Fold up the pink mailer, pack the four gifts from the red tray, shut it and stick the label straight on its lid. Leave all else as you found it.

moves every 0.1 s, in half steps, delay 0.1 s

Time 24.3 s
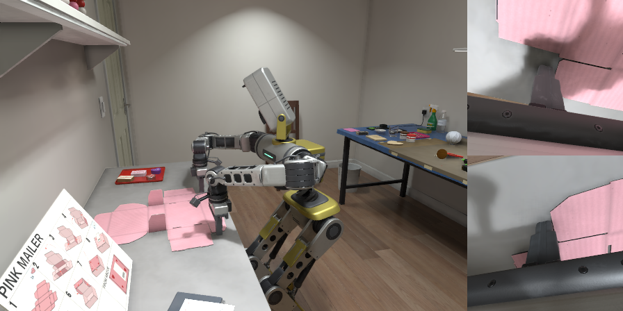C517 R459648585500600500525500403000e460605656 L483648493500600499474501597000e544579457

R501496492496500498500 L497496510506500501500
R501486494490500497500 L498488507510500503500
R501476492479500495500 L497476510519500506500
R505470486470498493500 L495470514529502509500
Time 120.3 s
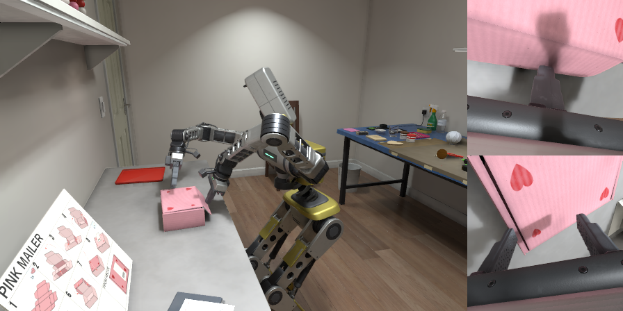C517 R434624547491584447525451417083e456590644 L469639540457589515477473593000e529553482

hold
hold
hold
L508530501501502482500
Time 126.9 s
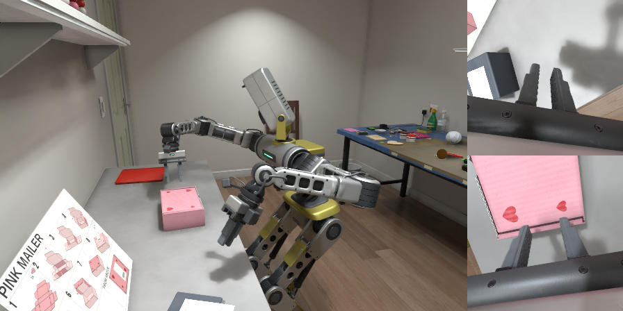C517 R434622554506597477403500475040e457579633 L491620430447582478559554560017e588591451

L526500377464538512506
L526502374464540512500
L526502374464540512500
L524502381464538512500
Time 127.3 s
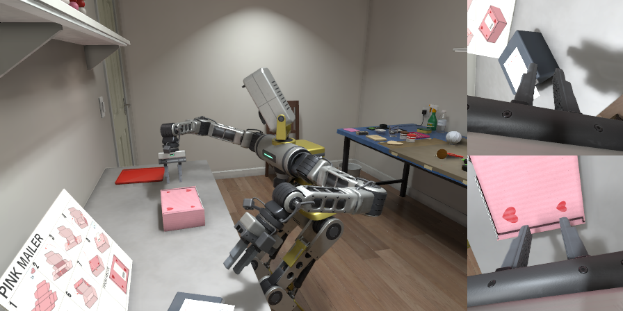C517 R434622554506597477403500474040e457579633 L496620404434571476566571526023e593597452

L523504389467536512500
L518504407473530510503
L512504432478522507500
L499516461484514505500
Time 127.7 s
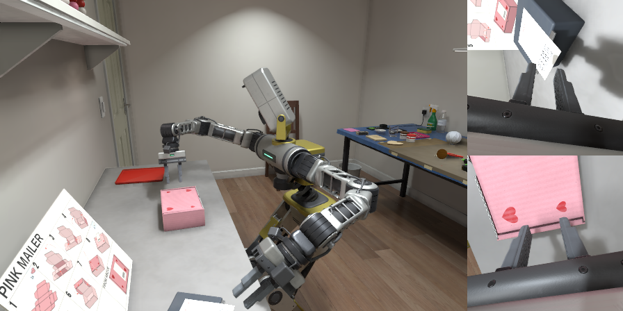C517 R434622554506597477403500474040e457579633 L501621381423560479562578495026e587595451

L484538485
L482542499
L490522503
hold
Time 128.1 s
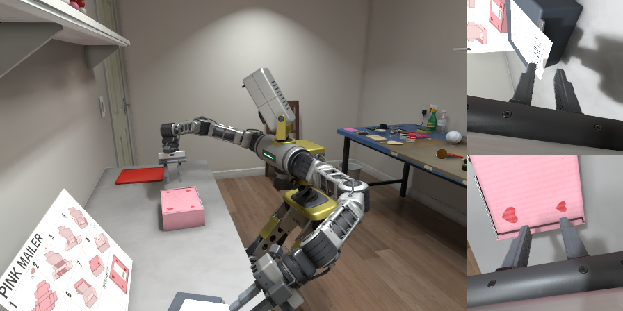C517 R434623554506597477403500474040e457579633 L498628378421558479561579488026e582595450

L500500500
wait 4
L501498502
L501496502
hold
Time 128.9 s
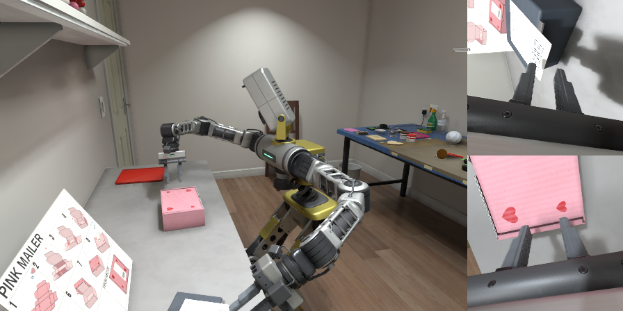C517 R434623554506597477403500474040e457579633 L498627378421558479561579488026e582595450

hold
hold
L485506506
L469510513
L466506511
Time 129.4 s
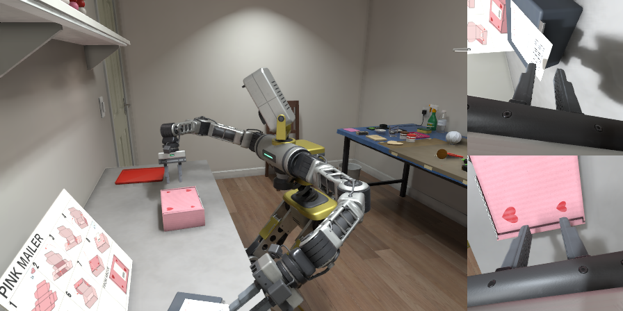C517 R434622554506597477403500474040e457579633 L498627378421558479561579488026e582595450

L476496505500500500492
L487486502
L496478501500500500476
L498480501
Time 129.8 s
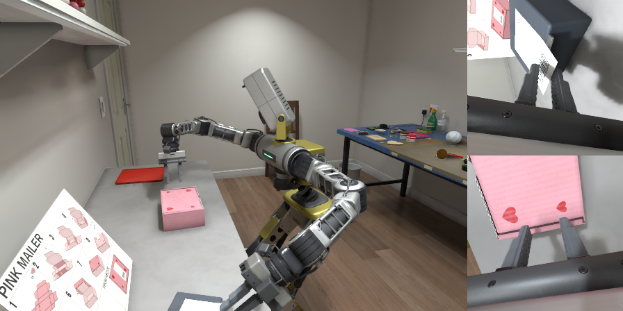C517 R434622554506597477403500474040e457579633 L492627380421558479561579488018e579594449

L506492498
L504494499
L502492499
L497480500
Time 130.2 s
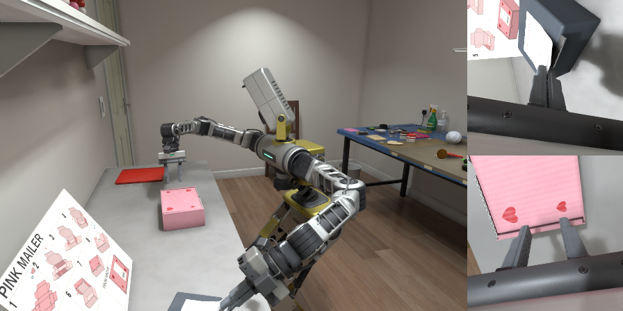C517 R434622554506597477403500474040e457579633 L492624381421558479561578488000e579593449

L494464502
L488450504
L481444504
L478440504
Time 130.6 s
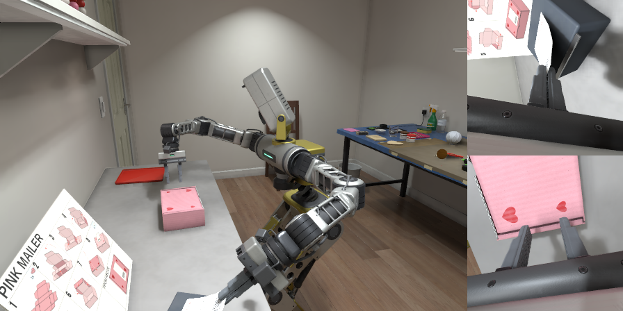C517 R434622554506597477403500474040e457579633 L491617381421558479561578488000e577591450

L480444503
L487466502
hold
L500500500
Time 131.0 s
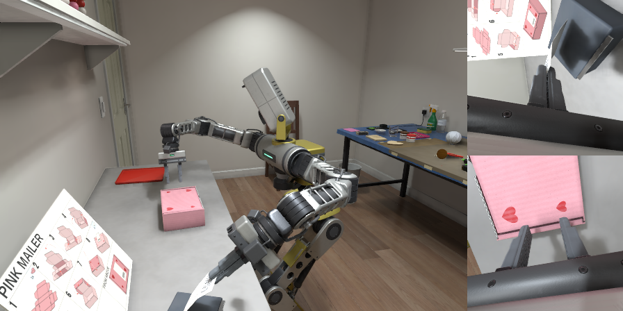C517 R434623554506597477403500474040e457579633 L486606382421558479561578488000e572587450

hold
L499500506
L491500532500498500500
L482500563500496500500
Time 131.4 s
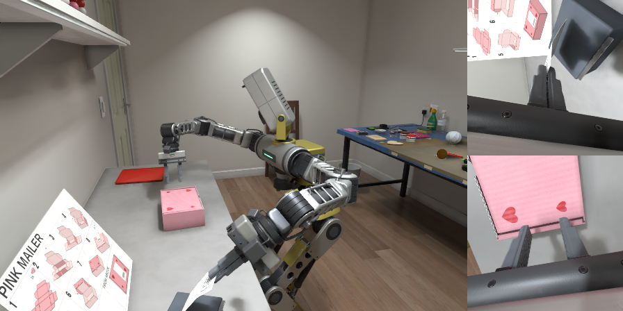C517 R434623554506597477403500474040e457579633 L486606382421558479561578488000e573587450

L475500591500492500500
L471502606500490500500
L468500618501492502500
L465502625500492500500e521504505
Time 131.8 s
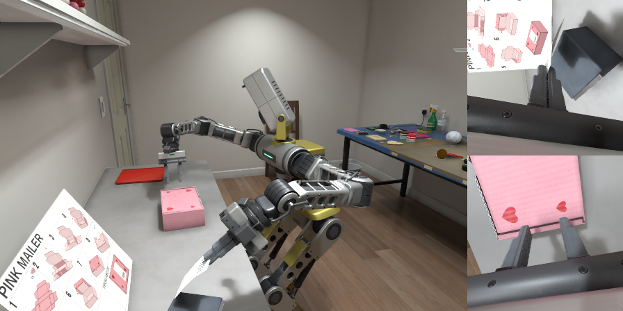C517 R434623554506597477403500474040e457579633 L482606400422558475561578491000e584590451

L462500627500490500500e507492502
L464500626500490500500
L466502619502490499500
L467502614503490500500
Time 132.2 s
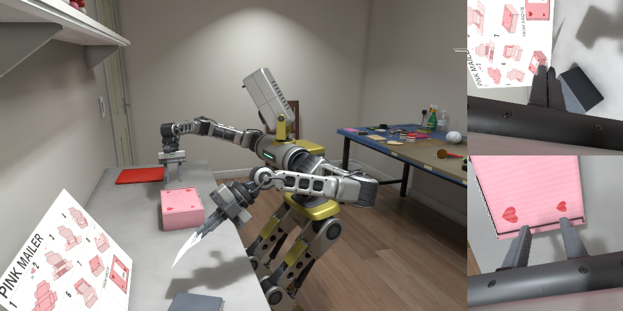C517 R434622554506597477403500474040e457579633 L475606424424557470561579494000e586590451

L469502613503490500500
L469502610502492499500e448450504
L469500610500492500500e434444509
L469500610500490500500e422440515
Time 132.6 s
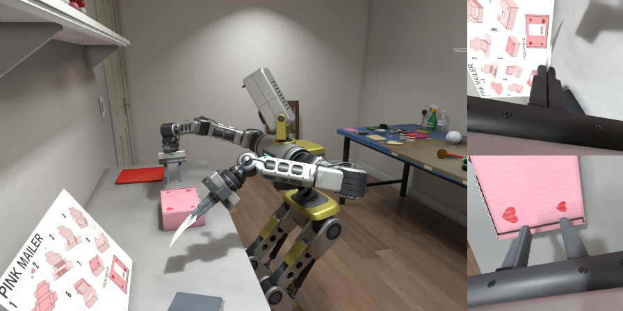C517 R434623554506597477403500474040e457579633 L468606451427558464562578500000e577582451

L469500610503490500500e415440523
L469500610503492500500e408440533
L469502610500492500500
L469502613500490500500
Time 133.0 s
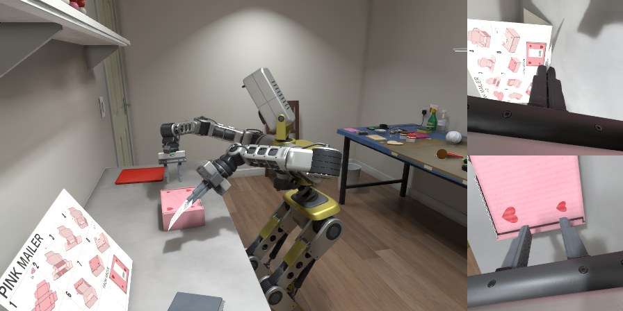C517 R434622554506597477403500474040e457579633 L461606475429558459562579504000e559569456

L467502617500490500500
L466504622500490500500e392456587
L465506625500490500500e396464599
L465506625500490500500e404478606
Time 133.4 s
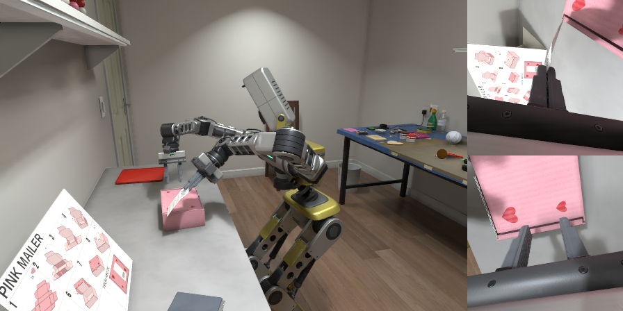C517 R434623554506597477403500474040e457579633 L455607501433557454561579508000e536559471

L466508619502492499500e414490606
L469506613500492500500e428498605
L472506597500494500500e444506593
L479510580500494500500e460510577
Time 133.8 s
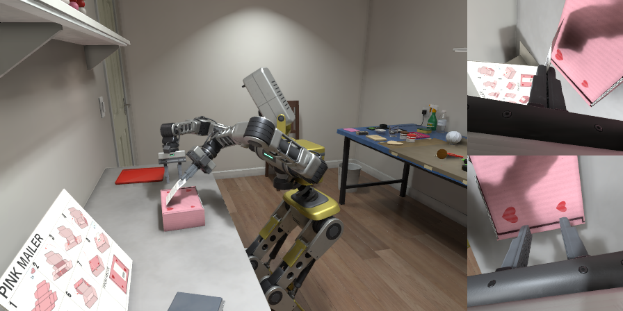C517 R434622554506597477403500474040e457579633 L449608524436558450561578513000e517556495

L494524546
L511540519
L525548507
R502500493500500500494 L532546509
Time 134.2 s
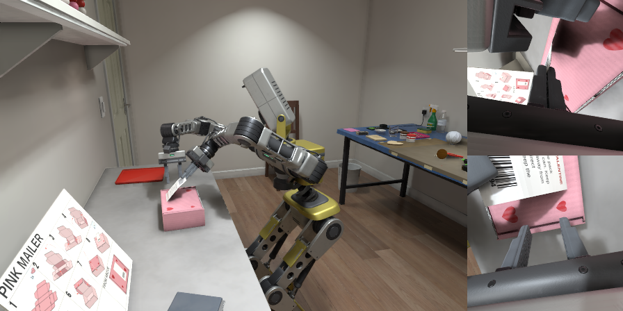C517 R434623554506597477403500474040e457579633 L447613538438558447560578515000e511559506

R510506460 L529544509
R517512423500502500494 L522540503
R520518406 L512532499
R519520414 L504522499
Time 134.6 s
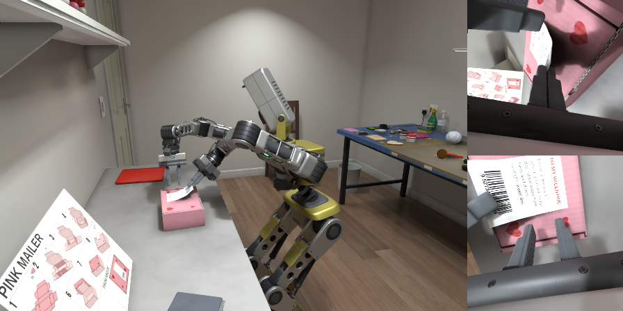C517 R436624545506597477403500475028e456579626 L452623539438557447560579515000e509562506

R512524446 L500512500
R505528476
R499524496
R502520499
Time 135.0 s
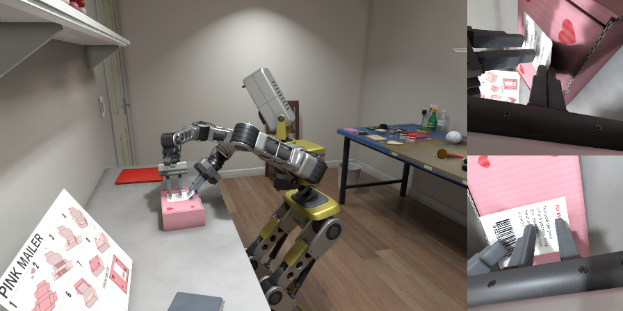C517 R439629533506597477403500475028e457582614 L453626539438558447560579515000e508563507

hold
R500514500
hold
hold
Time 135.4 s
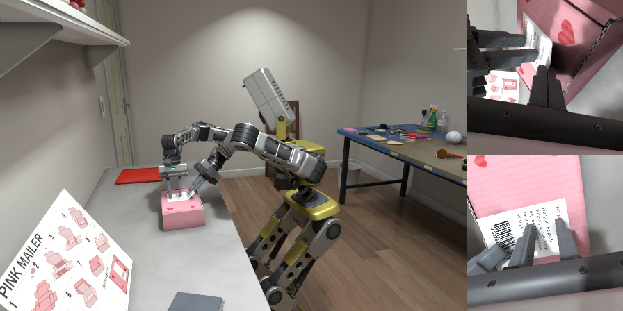C517 R439630533506597476403500475028e456582614 L453626539438558447560578515000e507563507

L500500500500500500500
hold
hold
hold
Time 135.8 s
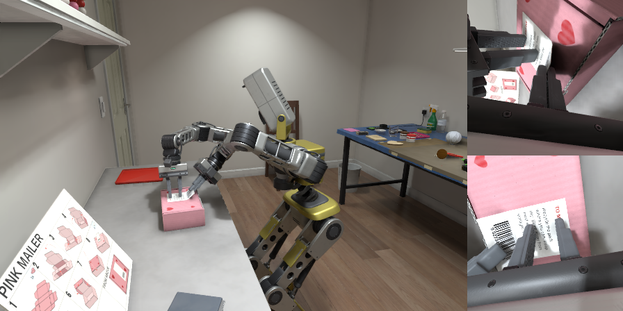C517 R439630533506597476403500475028e456582614 L453626539438558447560578515000e507563506

hold
hold
hold
hold
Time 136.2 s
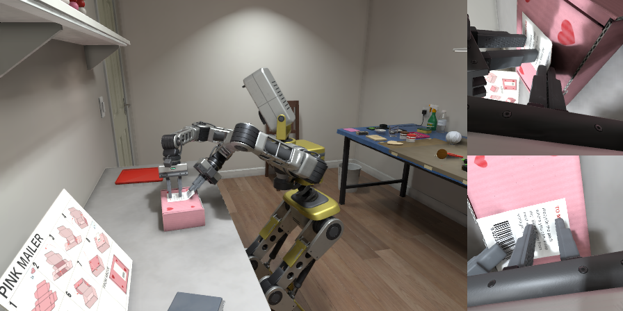C517 R439630533506597476403500475028e456582614 L453626539438558447560578515000e507564506

L499500498500500500510
L500498500
R500514500 L503498500500500500500
hold
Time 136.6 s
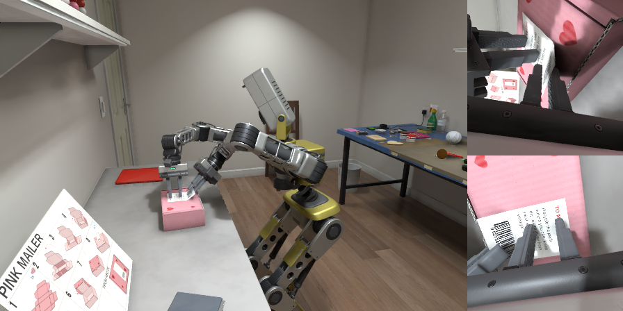C517 R439630533506597476403500475028e456582614 L453626539438558447560578515010e507563506

L503496500
L501496502
L502494503
L511490512
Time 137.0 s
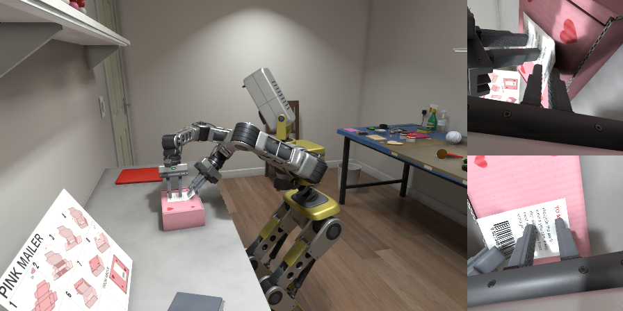C517 R439630533505597476403499475028e456582614 L453625540438558447560579515010e508563507

L521482515
L531472505
R500510500 L539466486
R500496500 L540470460
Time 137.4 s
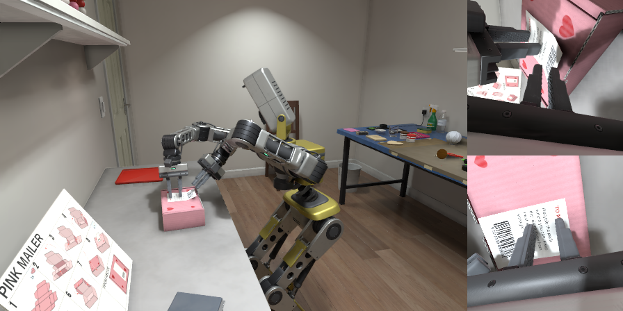C517 R439630533505597476403499475028e456582614 L458621542437557447560579515010e509560507

R503484500500500497537 L535478439
R512478503 L527486428
R522484506500500500540 L522486422500500500540e549488429
R520504507500500500510 L522478415e561488425
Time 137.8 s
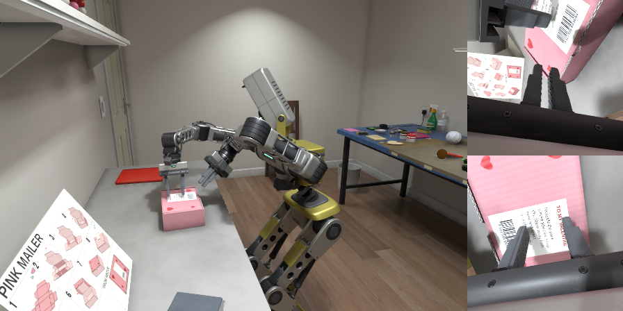C517 R440627533506597477403500475062e457581615 L465616530437558447560579515010e517557495

R515520504 L521474420e565494430
R508526501500500500500 L512484452
R503522500 L504494485
hold
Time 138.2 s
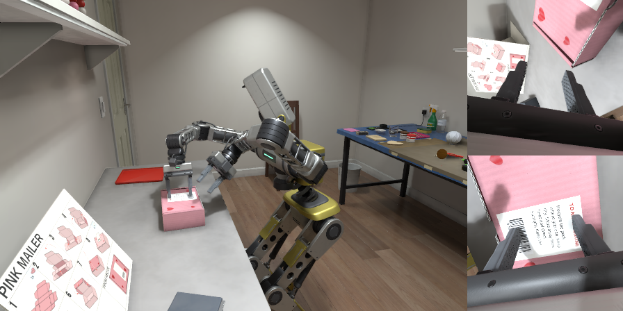C517 R443630534506597476403500475072e456582617 L469612515437558448560579515050e529555481

R500514503
hold
hold
hold
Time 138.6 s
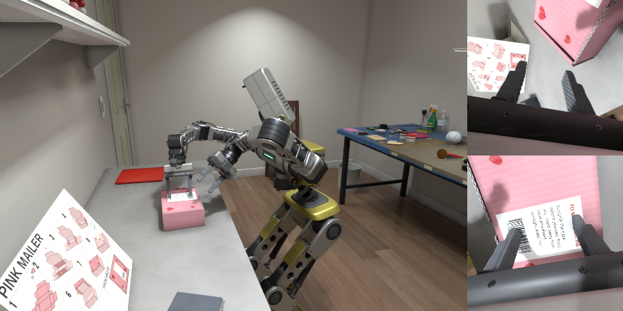C517 R443630534505597475403498475072e456582617 L469611515437558447560579515050e529555481

hold
L497502500
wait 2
R500510503 L498500497500500500515
R498488507 L502494486
R496464518502500496507 L507486472500500500533
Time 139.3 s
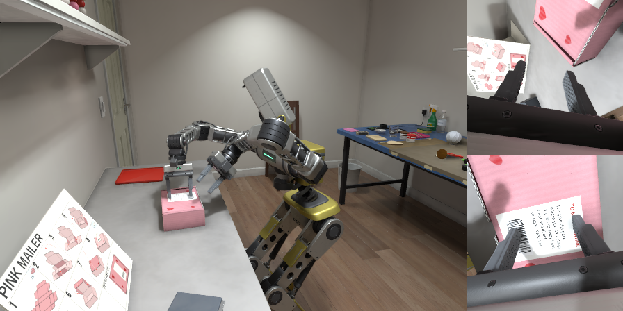C517 R443630534505597476403499475072e456582617 L469611514437558447560579515065e529555481

R491442539 L512478462
R489436563500500500514 L511476457500500500515
R486438585 L510480460
R484442599502500499509 L509484466
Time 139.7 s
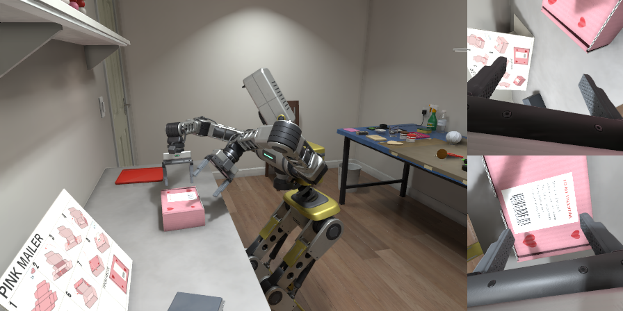C517 R442618544506597476403499475091e457578624 L471607506437558448560579515101e536556474

R484450596 L506490481
R488458581
R493476548
hold
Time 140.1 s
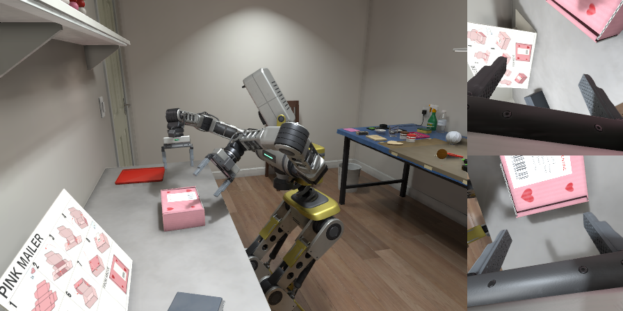C517 R439608563506597476403500476100e459575640 L472605503437558448560579515101e541557470

hold
hold
hold
hold
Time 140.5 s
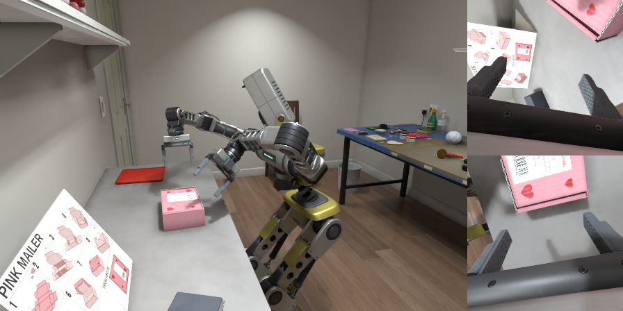C517 R439607564506597477403500475100e459575641 L472605503437558447560579515101e541557470

hold
hold
hold
hold
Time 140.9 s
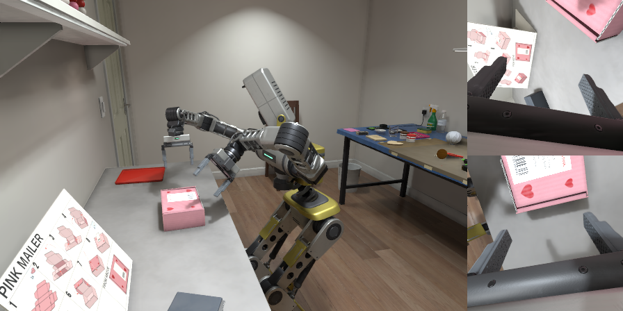C517 R439607564506597477403500475100e459575641 L472605503437558447560579515101e541557470

hold
hold
hold
hold
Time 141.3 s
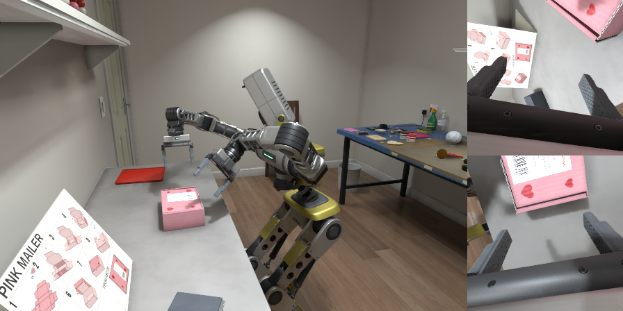C517 R439607564506597477403500475100e459575641 L472605503437558447560579515101e541557470

done
